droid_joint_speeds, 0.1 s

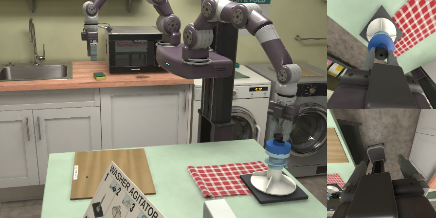R joints -3 27 7 104 0 43 3, 458 -166 357, 0 -1 -100, 0 -100 1, 94. L joints 106 41 40 54 1 45 -78, -71 652 218, 1 -1 -100, 48 -88 1, 37. Torso joints 936. Base. Camera 734 1714 761, -31 -89 -34, -95 32 2

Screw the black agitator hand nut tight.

[0.00, 0.00, 0.00, 0.00, 0.00, 0.00, 0.00, 0.00, -0.02, 0.00, -0.02, 0.03, -0.01, -0.02, -2.10, 1.00, 0.000, 0.000, 0.000, 0.00]
